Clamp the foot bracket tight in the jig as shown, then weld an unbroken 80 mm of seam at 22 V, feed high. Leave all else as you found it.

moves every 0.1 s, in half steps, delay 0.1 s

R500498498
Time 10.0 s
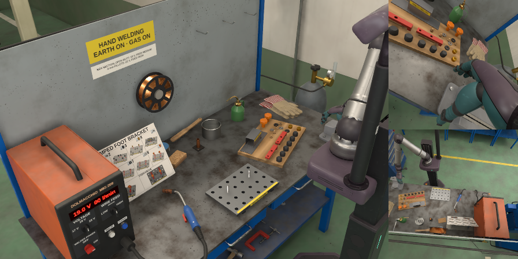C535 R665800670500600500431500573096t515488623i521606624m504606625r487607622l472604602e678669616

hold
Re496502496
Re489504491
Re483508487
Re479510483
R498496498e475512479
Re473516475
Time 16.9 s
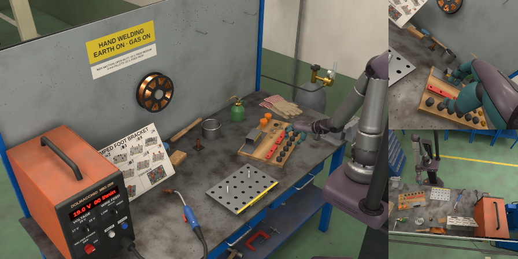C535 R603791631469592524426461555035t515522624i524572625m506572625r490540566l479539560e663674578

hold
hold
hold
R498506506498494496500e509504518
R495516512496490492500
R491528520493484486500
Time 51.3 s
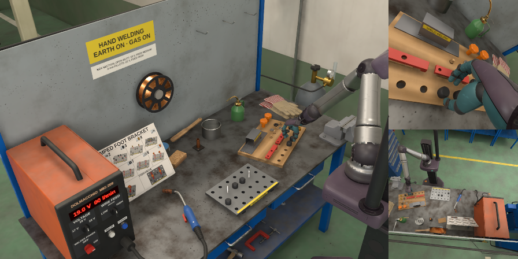C535 R613820675500600500432500574036t515522625i524572625m507572626r490541566l479539560e675698622

hold
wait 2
R500500496
hold
R500500496
hold
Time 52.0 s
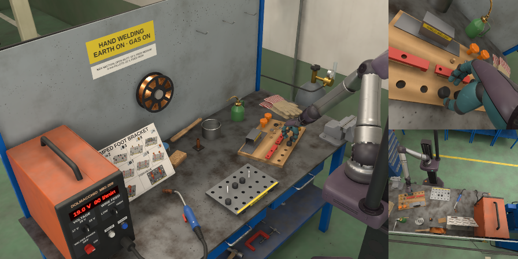C535 R613821675500600500432500574036t515522625i524572625m507572626r490541566l479539560e676699623

hold
R500514498e507514512
R500528500e515528523
R502536500
R502536500
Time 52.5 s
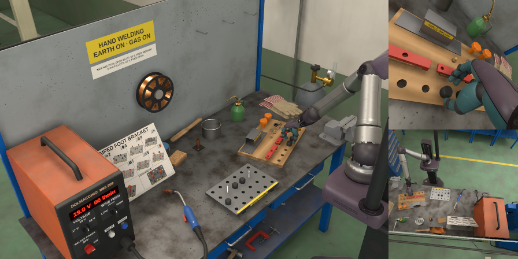C535 R613824675500600500432500574036t515522625i524572625m507572626r490541566l479539560e677701624

R500524498
hold
hold
Rt500507500i500495501m500493500
Rt500512500i500489501m500488500
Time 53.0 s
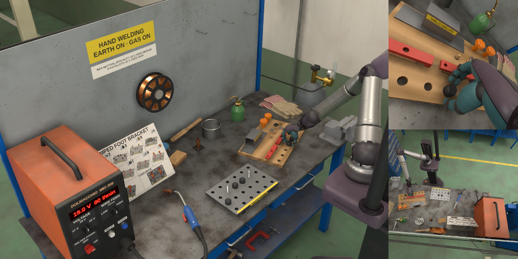C535 R613828676500600500432500574035t515522625i524572625m507572626r490541566l479539560e680707628

Rt500506500i500489500m500494500
Rt500500499m500500499
Rt501514496i498494498m499492497r500500499l500501499
Rt503524492i498491496m499488495r500500497l501500497
Rt503524492l501500497
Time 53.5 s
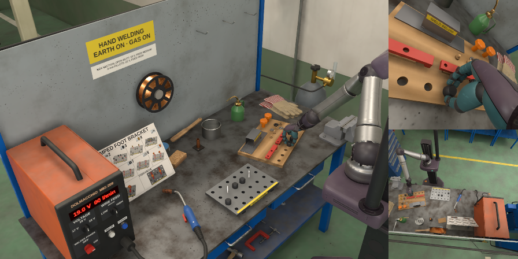C535 R613828675500600500432500574022t515527625i524563626m506565626r490541566l479539559e680707628

Ri498490497r500500497l501500497
Rt502523492m500488495r500500497l501500497
Rt502524492i498489496r500500497
Rt502523492r500500497l500500498
Rr500500497l500500498
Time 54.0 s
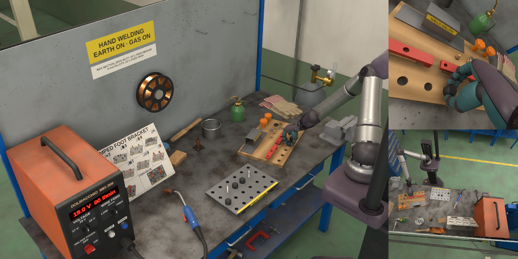C535 R613828675500600500432500574021t515529624i524564625m506565626r490540561l480539555e680707628

hold
R502492498t502522493i498490497r500501498l500501498
R502478498
R500462498
R500450498r499501499l500501499
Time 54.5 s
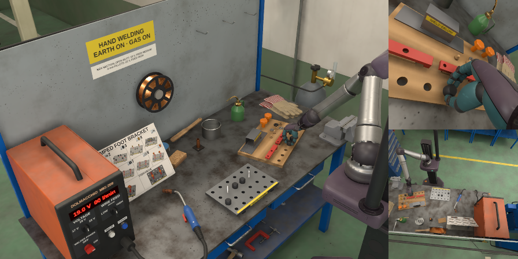C535 R613826676500600500432500574021t515529624i524564625m506565626r491541557l479540552e680706627

R498436494
R495420488t502525491i498488496m499487494l500501499
R482416469t502528490i498487496m499485494r500501499
R461430438t503531488i498485495m499484493l500501500
R443456411r500501499
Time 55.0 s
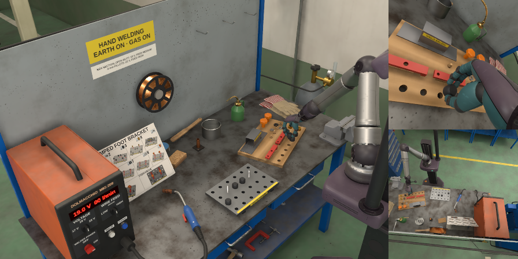C535 R611811673500600500432500574021t515529624i524563625m506565625r490542556l478541551e669691615

R435480397i497486495e486476465
R432494391t503530488e491488482
R430498389e485494489
R430498389t503528489i497487496m500485494e478494491
R430498389e468496492
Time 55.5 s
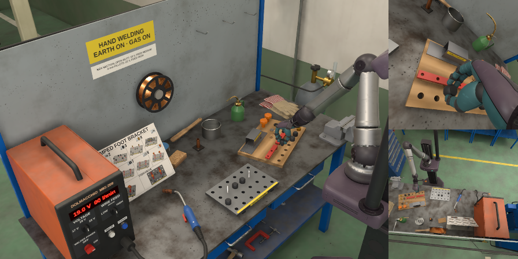C535 R596808651500600500433500574020t514529624i524563625m505565625r490543556l478542551e664685607

R432498389e460496494
R432500389t503527490i498487495e452500495
R432500389
R430498389t503526491i498488496m500485494
R430498389
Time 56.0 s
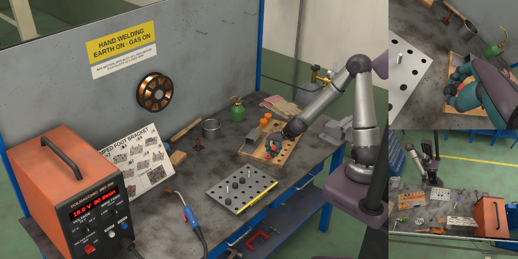C535 R581808627500600500432500574020t514529624i524563625m505566626r490543556l478542551e655685606

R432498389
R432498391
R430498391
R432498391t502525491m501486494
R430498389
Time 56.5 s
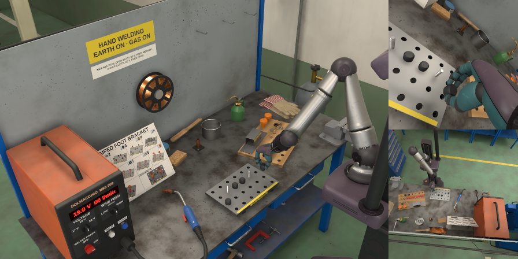C535 R565808604500600500433500574020t514529624i524563625m505566626r490543556l478542551e640687605

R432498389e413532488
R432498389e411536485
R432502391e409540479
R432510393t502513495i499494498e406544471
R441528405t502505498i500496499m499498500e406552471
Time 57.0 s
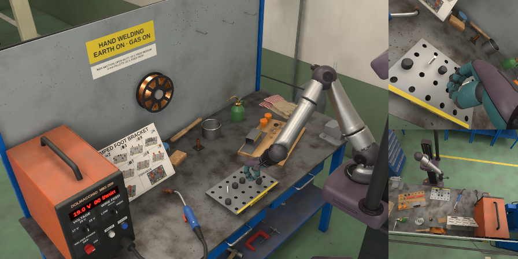C535 R548808578500600500433500574000t515547619i522555623m506554621r490543556l478542551e618696601

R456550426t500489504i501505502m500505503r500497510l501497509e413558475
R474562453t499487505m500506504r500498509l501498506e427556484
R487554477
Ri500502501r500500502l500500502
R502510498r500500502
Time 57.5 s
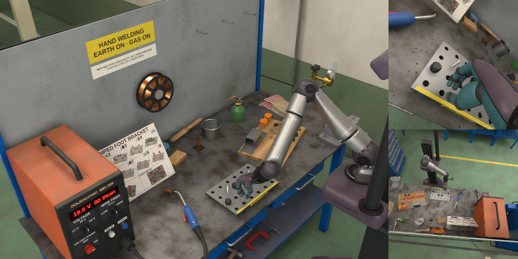C535 R541818567500600500432500574010t515535624i523560625m506560625r490541565l479540557e604705597

hold
hold
R509482510
R517468523t500494500i500506500m500506500
R535464548t500484500i500516500m500516500
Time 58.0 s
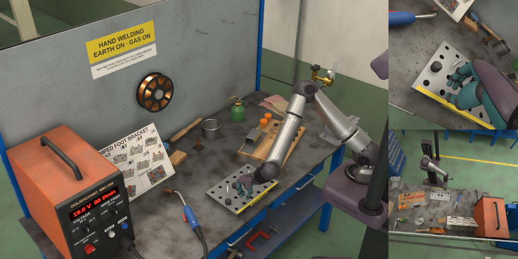C535 R541818568500600500432500574012t515533624i523560625m506561625r490540566l478539559e604706597

R552472573
R565484597e580460538
R574492608e586464540
R578496614e588466537
R578498612e588468529
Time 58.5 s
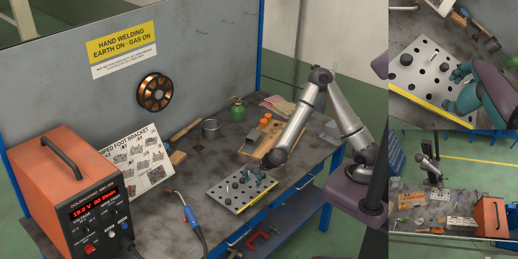C535 R553813586500600500432500574043t515518624i523576625m506576625r490540566l478539559e619697603

R574500606e581474524
R565504595
R552510573
R539514554
R524510531
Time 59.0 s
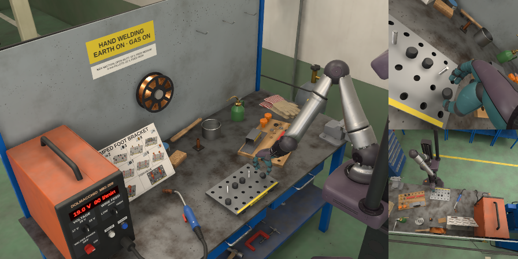C535 R567814606500600500432500574044t515518624i523576625m506576625r490540566l478539559e635692609

hold
hold
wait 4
R502500502
hold
hold
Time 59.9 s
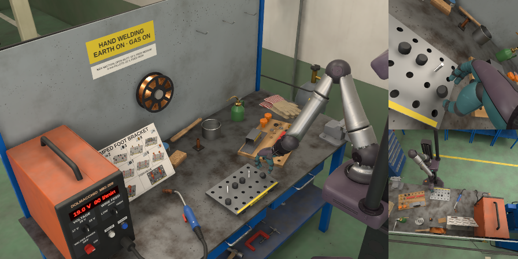C535 R569816609500600500432500574044t515518624i523576625m506576625r490540566l478539559e637692610

hold
R500498498504504498500t500501500
R498500496510508493500t501507499i500497499m500497499r500500499
R496504492517512489500t500503500i500497500m500497500r500499500
R491506490523514485500t501507499i500496500m500496499r500500499
R489508489527518483500t500499500i500499500m500499500r500500501
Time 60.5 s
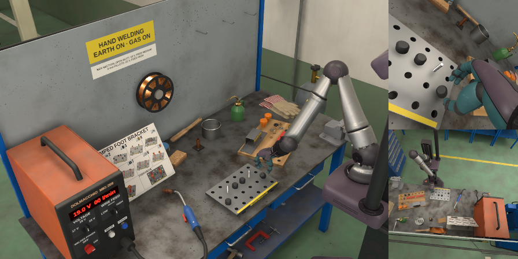C535 R568816609503600505435499576037t515522624i523574625m506574625r490540566l478539559e633693609

R489508489531520478500t500505500i500498500m500497500r500500499
R489508487533522478500t500497501i500501500m500500501r500500501
R489510487533522478500
R491510488533522478500i500501500
R491510490531520478500m500501500
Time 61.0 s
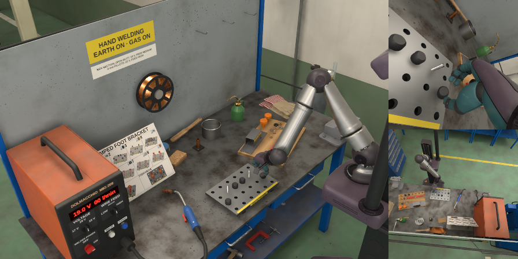C535 R566818608520595524446490584035t515522624i523573625m506572625r490540566l478539559e615699604

R493508490527518483500
R496510494521514485500r500500499
R502514500516510491500
R508522506e474530501
R513526509504502498500
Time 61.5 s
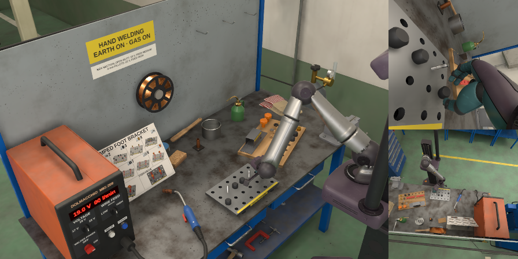C535 R565820607536585538455480587037t515521625i523573625m506573625r490540566l478539559e601708597

R513526513
R511518509
hold
hold
Rt500506500i500495500m500494500
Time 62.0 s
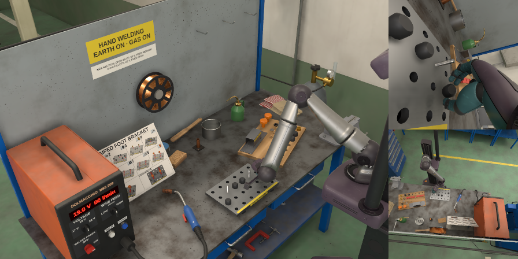C535 R567825609537584539456479587037t515521625i523573625m506573625r490540566l478539559e599712599

Rt500512500i500489500m500488500
Ri500489500m500489500
Rt500504499i500499500m500499499
Rt501516494i499496498m500495496r500500498l501500499
Rt503528489i498490496m499490494r500500497l501500497
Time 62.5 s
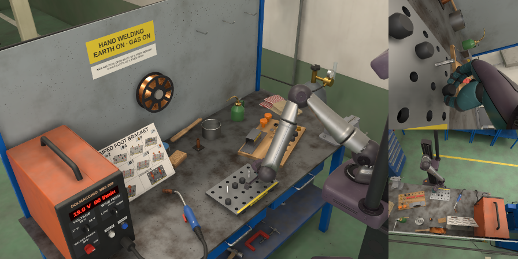C535 R567825609537584539456479587024t515527625i524566626m506565626r490540566l478539559e599712599

Rt503530487i498485495m499486494r500500497
Rt503529488i498484495m499486494r500500497l500500498
Rt503531487i498482494m500484493r500500497l500500498
Rr500500497l500501498
Rr500500497l501501498
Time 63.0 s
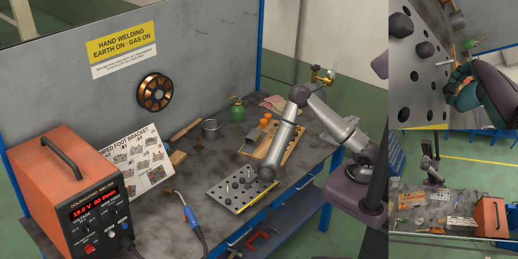C535 R567825608537584539456479587020t516531624i524567625m505565624r490540561l479539555e599712599

Rr500501497l500501498
hold
R500494500r500501498l500501498
R500488498
R500484498
R500484498498500502500m499485494r499501499
